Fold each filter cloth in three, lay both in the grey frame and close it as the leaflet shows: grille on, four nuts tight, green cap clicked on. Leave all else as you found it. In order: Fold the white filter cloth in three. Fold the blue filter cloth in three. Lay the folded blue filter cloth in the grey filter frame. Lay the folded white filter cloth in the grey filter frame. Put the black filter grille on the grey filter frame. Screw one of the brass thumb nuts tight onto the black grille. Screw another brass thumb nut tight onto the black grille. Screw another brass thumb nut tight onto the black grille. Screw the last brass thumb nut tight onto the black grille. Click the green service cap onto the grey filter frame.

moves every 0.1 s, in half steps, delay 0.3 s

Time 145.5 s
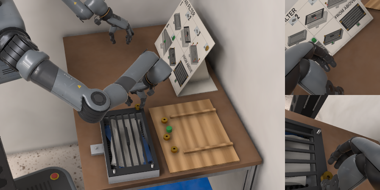C541 R486806587501600501405500531036t519520623i526571625m506572624r487540567e453742515 L468786672499600500401499489046t517484624i526422625m506422625r485422621e368711712

R501500497496460500500t499504500
Rt501500500
hold
Rt502499500
L500500500
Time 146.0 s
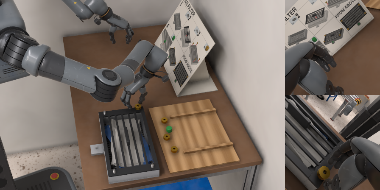C541 R485806589499600500408500461032t515523623i526571625m506572624r487540567e462734531 L468786673499600500401499489046t517484624i526422625m506422625r485422621e367711712

Rt502500500
R501500502
hold
hold
Rt499500500
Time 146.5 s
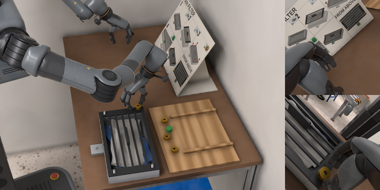C541 R486806588500600500408500461034t517522624i526571625m506572624r487540567e462734531 L468786673499600500401499489046t517484624i526422625m506422625r485422621e367711712

hold
Rt500503500i500497500m500497500
R507506496t500505500i500495500m500495500
R512512493
R510512494t500499500i500495500m500495500
R507506496500502500500i500495500m500495500
R503502498500508500500i500495500m500495500
